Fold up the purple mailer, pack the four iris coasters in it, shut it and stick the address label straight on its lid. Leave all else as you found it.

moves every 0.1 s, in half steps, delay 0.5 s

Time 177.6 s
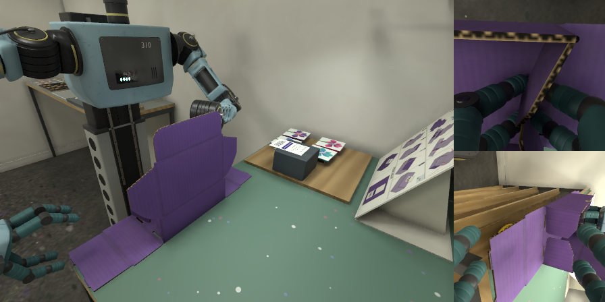C527 R419592330555548569529412538084t518449631i519550631m481550631r481450631e350520338 L484599386496600495562507579000t518506629i519492630m481493630r481507629e499560463

R520470521
R523458513
R534450496
R548448482503500499500r500501500
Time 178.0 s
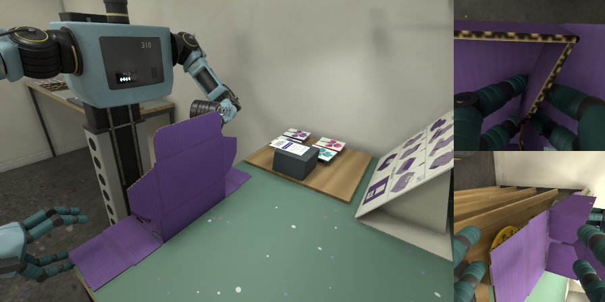C527 R422594334555547569529412537084t518449631i519550631m481550631r481450631e350520338 L484599386496600495562507579000t518506629i519492630m481493630r481507629e499560463

R560446474
R565444476503500497500e531498482 L498522499
R561436487506500496500 L497514501
R554432504 L497506501500500500500
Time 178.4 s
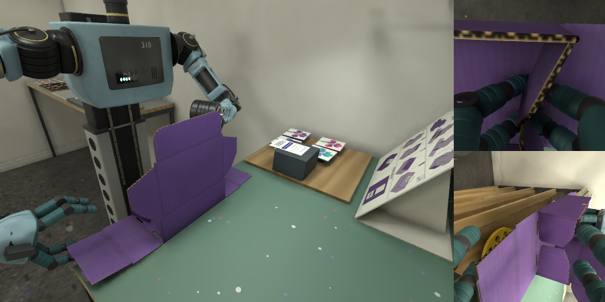C527 R426589337555548568529412538084t518449631i519550631m481550631r481449631e348518339 L484599386496600494562507579000t518506629i519492630m481493630r481507629e499560463

R548430525504500495500t500501499 L497496501
R543434543504500495500 L499492504
R542440553504500495500r500502501 L499490504
R543448560506500496500t500501500 L499492504
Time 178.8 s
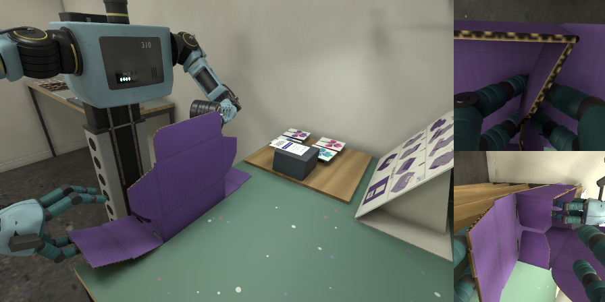C527 R435580333555546569529411536084t518449631i519550631m481550631r481449631e352518336 L484599386496600495562507579000t518506629i519492630m481493630r481507629e499560463

R548456568507500494500 Li500518491m500517491
R555466573507500494500
R559482579
R558500576506500496500 L499500502
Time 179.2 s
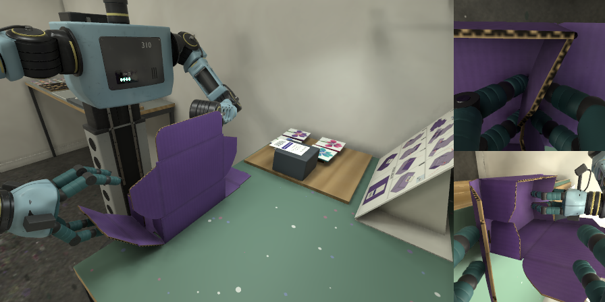C527 R443569337556543570527410534084t518449630i519550631m481550631r481449631e351517337 L484598386496600495562506579000t518506630i519492630m481493630r481507630e499559463

R553518572506500496500
R546534563507500494500r500502500
R539550554e544520485
R529552541504500495500
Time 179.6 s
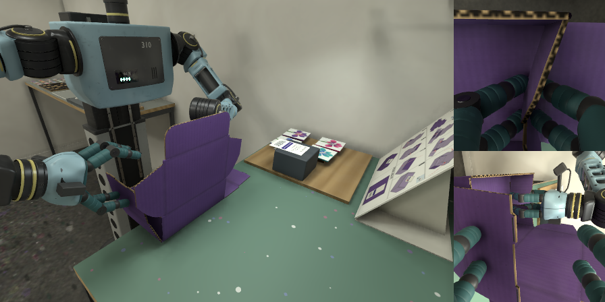C527 R451562347557540572525408531083t518450631i519550631m481550631r481450631e353517336 L484598386496600495562506579000t518507630i519493630m481493630r481507630e499559463

R518536526
R500512504t500499501r500499500
R477476476t500498501
R456458448
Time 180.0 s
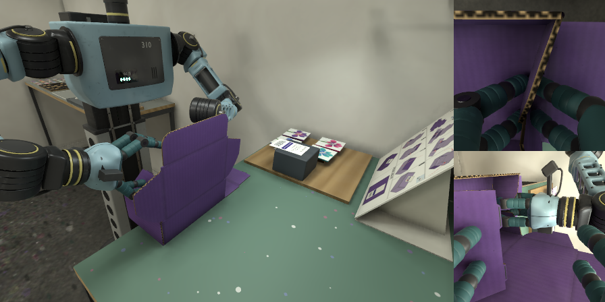C527 R460565358558536573522407529083t518450631i519550631m481550631r481451631e359520334 L484598386496600495562506579000t518507630i519493630m481493630r481507630e499559463

R436458423503500499500r500499500
R423476405503500497500 L499502502
R416504396506500496500t500498499 L499508502
R417530399 L499516502
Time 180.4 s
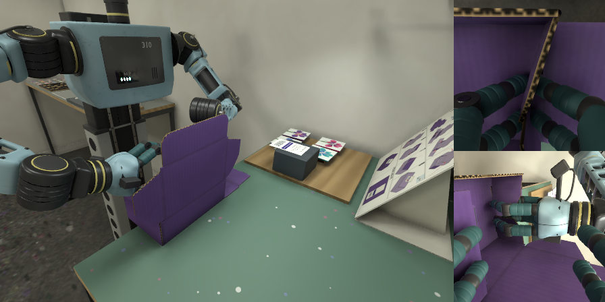C527 R463570362558534574521406527082t518451631i519550631m481550631r481451631e360520333 L484598386496600495562506579000t518506630i519493630m481493630r481507630e499559463

R425556411 L499524502
R442564430 L499528502
R465548458t500501500 L501526503
R484526481 L501526503
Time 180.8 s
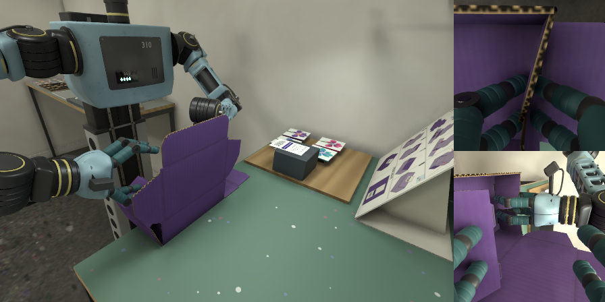C527 R452564349559533573520406526083t518450632i519550631m481550631r481451631e353518336 L484597386496600495562506579000t518506630i519493630m481493630r481507630e499559463

hold
hold
hold
hold
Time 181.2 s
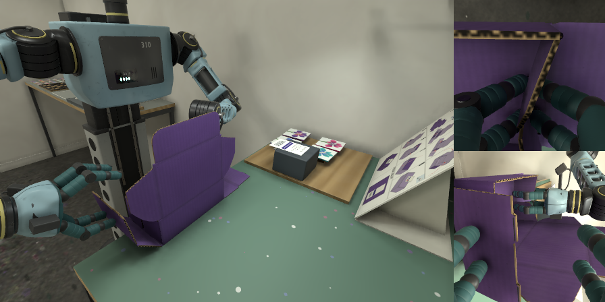C527 R441572334560531574519405524085t518449631i519550631m481550631r481451631e355520335 L484599386496600494562507579000t517506629i519492630m481493630r481506630e499560463

L501526503
hold
hold
hold
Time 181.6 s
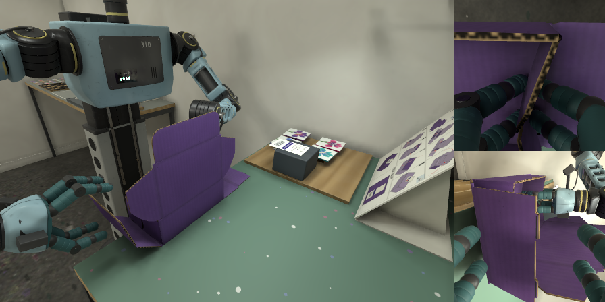C527 R439575333560531574519405525084t518450631i519550631m481550631r481451631e356521335 L484599386496600494561507579000t517506629i519492630m481492630r481506630e499560463

R505500498
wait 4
R492520486499498502500t500508497i500491495m500492496r500507496
R485536477497498501500t500513489i500487488m500488489r500511490
R488538480497498503500t500515487i500484486m500486487r500513487
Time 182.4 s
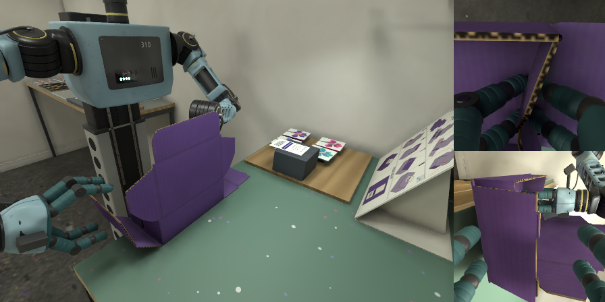C527 R440575333560531574519405525084t518450631i519550631m481550631r481451631e356521335 L484599386496600494561507579000t517506629i519492630m481492630r481506630e499560463

R498528493497500503500t500516484i500484484m500484484r500516483
R507520503497500503500t500512488i500488488m500487487r500513486
R510516506497500503500t500509491i500491491m500489490r500510490
R512516509497500503500t500502498i500499499m500497498r500503498
R513514510497500503500t500502499i500496498m500496498r500504498
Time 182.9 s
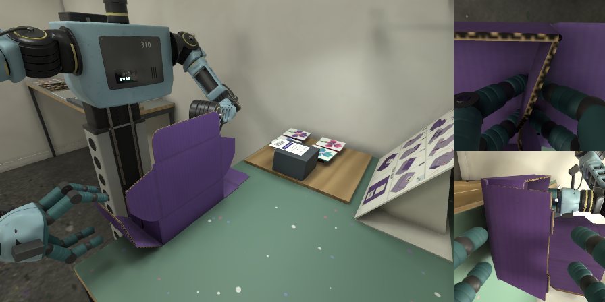C527 R438579330559532574519405526060t518462623i519538623m481540624r481460624e358523334 L484599386496600494561507579000t517506629i519492630m481492630r481506630e499560463

R513514510497500503500t500503499i500497498m500498498r500503498
R512514507497500503500t500502498i500498498r500502498
R510514506497500503500t500502498i500498498m500498498r500502498
R509512504t500502498i500497498m500497498r500503498
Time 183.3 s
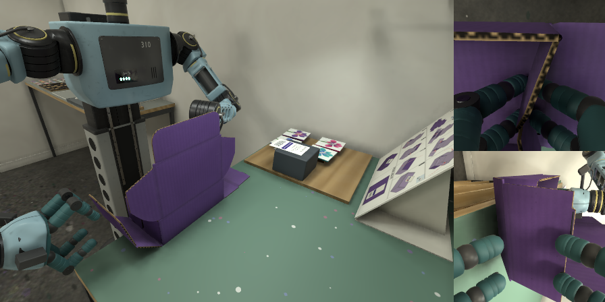C527 R439582331558534574521406527035t518474610i519526611m481526611r481473611e359523334 L484599386496600494561507579000t517506629i519492630m481492630r481506630e499560463

R509512504497502503500t500504498i500494497m500494497r500506497
R507512503t500500501i500499500m500499500r500501500
R507512503497500503500t500499501i500501501m500501501
R507512503 L501524503
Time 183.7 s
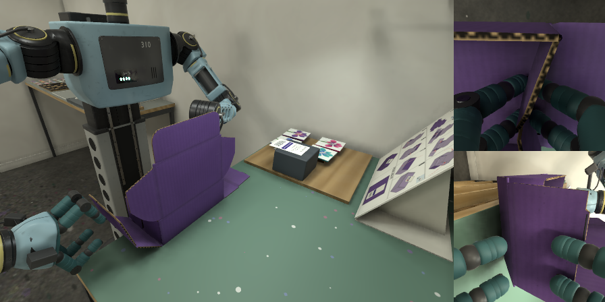C527 R440584332557536573522407529031t519476609i519524610m481524609r481476610e360524334 L484599386496600494561507579000t517506629i519492630m481492630r481506630e499560463

R512512509497500503500 L501516503
R517512517495500502500 L499506502
R526508532495500502500 L499498504500500500500
R533504543494500504500 L499492504
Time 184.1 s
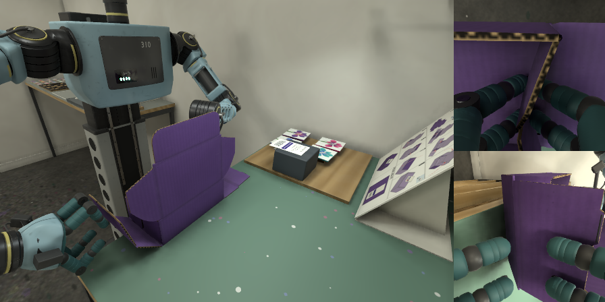C527 R442586333557538572523408530027t518478609i519521608m481521608r481478609e360525334 L484599386496600494561507579000t517506629i519492630m481492630r481506630e499560463

R535500548493500506500 L499492504
R534498550491500507500 L499494504
R531496547484500513500
R529496541476500518500
